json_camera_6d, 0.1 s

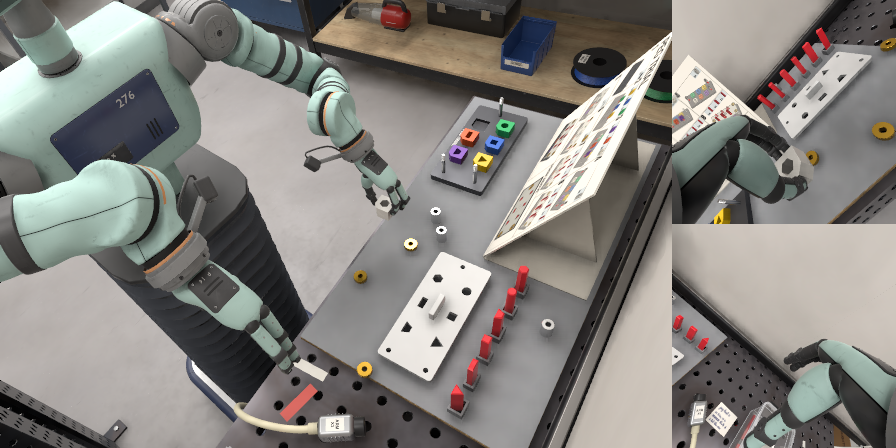R -85 122 567, 18 61 77, 75 43 -51, 81, tips 13 -10 103, 18 89 104, 3 89 105. L 92 -37 969, 16 61 78, -81 -37 46, 29, tips 13 -19 104, 18 -60 105, 3 -61 105. Base. Camera 866, -18 -61 -78
{"right": {"position": [-0.085, 0.122, 0.567], "rotation": [0.640, -0.668, 0.380, 0.748, 0.429, -0.506], "gripper": 0.081, "thumb": [0.013, -0.010, 0.103], "index": [0.018, 0.089, 0.104], "middle": [0.003, 0.089, 0.105]}, "left": {"position": [0.092, -0.037, 0.969], "rotation": [-0.567, 0.699, -0.436, -0.809, -0.370, 0.457], "gripper": 0.029, "thumb": [0.013, -0.019, 0.104], "index": [0.018, -0.060, 0.105], "middle": [0.003, -0.061, 0.105]}, "base": [0.000, 0.000, 0.000]}

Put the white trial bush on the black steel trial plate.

{"right": {"position": [-0.085, 0.121, 0.568], "rotation": [0.640, -0.668, 0.380, 0.748, 0.429, -0.506], "gripper": 0.081, "thumb": [0.013, -0.010, 0.103], "index": [0.018, 0.089, 0.104], "middle": [0.003, 0.089, 0.105]}, "left": {"position": [0.124, -0.071, 0.991], "rotation": [-0.567, 0.694, -0.443, -0.812, -0.379, 0.445], "gripper": 0.014, "thumb": [0.016, -0.035, 0.100], "index": [0.018, -0.049, 0.103], "middle": [0.003, -0.055, 0.104]}, "base": [0.000, 0.000, 0.000]}
